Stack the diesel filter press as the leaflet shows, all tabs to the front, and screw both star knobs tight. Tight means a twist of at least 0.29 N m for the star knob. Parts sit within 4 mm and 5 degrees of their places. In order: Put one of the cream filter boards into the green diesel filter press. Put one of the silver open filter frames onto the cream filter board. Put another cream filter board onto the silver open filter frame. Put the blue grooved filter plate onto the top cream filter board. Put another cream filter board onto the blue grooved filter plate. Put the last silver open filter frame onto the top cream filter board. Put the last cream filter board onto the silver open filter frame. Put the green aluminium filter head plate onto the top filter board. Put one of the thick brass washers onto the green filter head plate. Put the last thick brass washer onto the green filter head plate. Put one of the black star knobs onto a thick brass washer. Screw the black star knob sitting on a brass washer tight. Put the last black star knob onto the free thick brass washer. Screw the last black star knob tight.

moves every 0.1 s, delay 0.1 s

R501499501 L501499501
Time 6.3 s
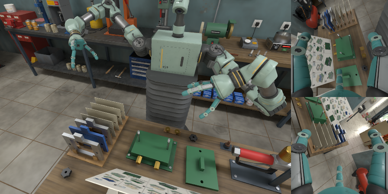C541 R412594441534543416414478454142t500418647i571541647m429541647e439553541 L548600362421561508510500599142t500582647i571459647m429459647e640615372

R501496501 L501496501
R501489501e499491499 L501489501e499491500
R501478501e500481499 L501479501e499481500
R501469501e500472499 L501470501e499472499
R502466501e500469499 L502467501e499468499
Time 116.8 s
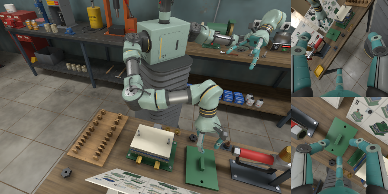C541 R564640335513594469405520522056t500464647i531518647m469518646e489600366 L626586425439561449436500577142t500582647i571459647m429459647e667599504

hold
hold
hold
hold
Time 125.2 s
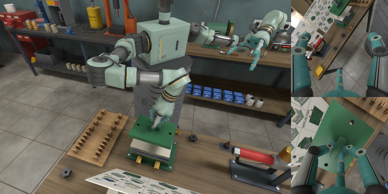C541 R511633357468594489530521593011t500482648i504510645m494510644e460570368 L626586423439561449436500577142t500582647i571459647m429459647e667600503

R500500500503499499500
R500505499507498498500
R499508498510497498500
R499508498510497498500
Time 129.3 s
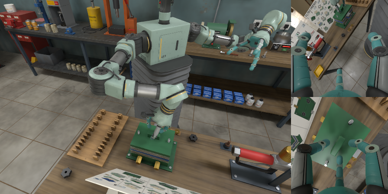C541 R512645356472596500528508596053t500464647i529517647m471518647e459580367 L626586423439561449436500577142t500582647i571459647m429459647e667599503

R512491518497523496500
R513496521496525496500
R513499524496526495500
R514501525496526495500
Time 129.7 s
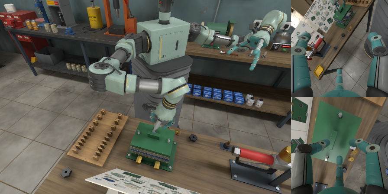C541 R515641361475597503549510587054t500464647i530518647m470518647e460576367 L626586423439561449436500577142t500582647i571459647m429459647e667599503

R514503526497526495500
R513506527497526496500
R513509528497526496500
R513511527496526496500
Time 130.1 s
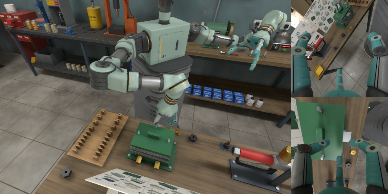C541 R520643369481598505571510569054t500464647i530518647m470518647e461575367 L626586423439561449436500577142t500582647i571459647m429459647e667599503

R513514527496526495500
R513516526496526495500
R513519525497526495500
R513521522497526495500
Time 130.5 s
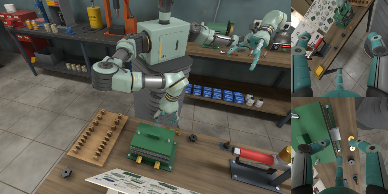C541 R525647377487599505588509546054t500464647i530518647m470518647e463575367 L626586423439561449436500577142t500582647i571459647m429459647e667599503

R512524520496525495500
R512526519496525495500
R512529517496525495500e510523498 Le500500499
R513532514496526495500e509527498
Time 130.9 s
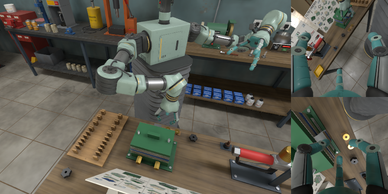C541 R529654383493600504598506520054t500464647i530518647m470518647e466579366 L626586423439561449436500577142t500582647i571459647m429459647e667599503

R512534510497525495500
R510534507497520496500
R506532504498514497500
R503523502
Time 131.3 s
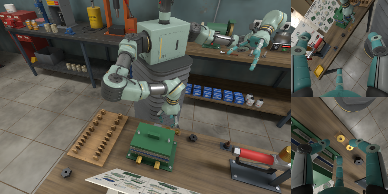C541 R533665387498600501600502493054t500464647i530518647m470518647e470587365 L626586423439561449436500577142t500582647i571459647m429459647e667599503

hold
hold
hold
hold
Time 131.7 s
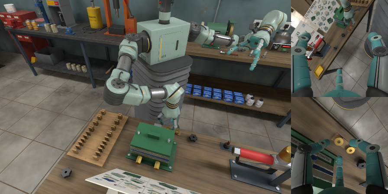C541 R534671387500600500599500487054t500464647i530518647m470518647e471592366 L626586423439561449436500577142t500582647i571459647m429459647e667599503

hold
hold
R498499500
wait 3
R499510500t500506499i497498500m504498500
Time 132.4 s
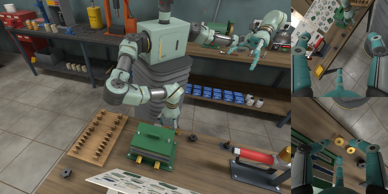C541 R534671387500600500599500487054t500464647i530518647m470518647e470592366 L626586423439561449436500577142t500582647i571459647m429459647e667599503

R499521500i496497500m504497500
R499529500t500506500i496497500m504497500
R499529500t500505500i496497500m504497500
R499520500t500505500i496498500m505498500
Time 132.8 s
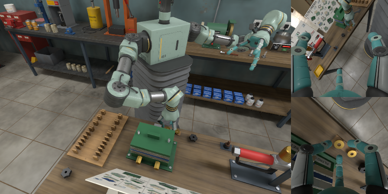C541 R534677387500600500599500487044t500471647i526515647m474515647e471595366 L626586423439561449436500577142t500582647i571459647m429459647e667599503

Rt500505500i496498500m505498500
R499503500t500505500i496498500m505498500
Rt500505500i496498500m504497500
Rt500505500i496498500m504497500
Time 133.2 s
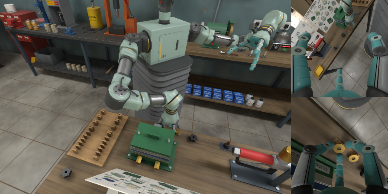C541 R534681387500600500599500487032t500477647i522513647m479512647e471599367 L626586423439561449436500577142t500582647i571459647m429459647e667599503

Rt500505500i496497500m504497500
Rt500505500i496497500m505497500
R499499501t500501499i498499499m502499499
Rt500504498i494497497m506497497
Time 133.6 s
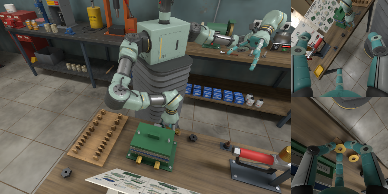C541 R534681387500600500599500487025t500481647i519511647m482510648e471599367 L626586423439561449436500577142t500582647i571459647m429459647e667599503

Rt500507496i489494494m510494494
Rt500509496i488493494m511494494
hold
hold
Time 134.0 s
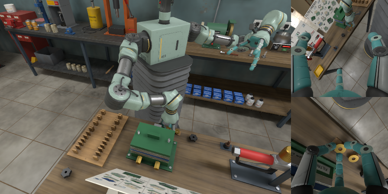C541 R534681387500600500599500487023t500482646i519511646m483509646e471599367 L626586423439561449436500577142t500582647i571459647m429459647e667599503

R499489501m510495496
R497478500
R492463499499500499500
R485453498
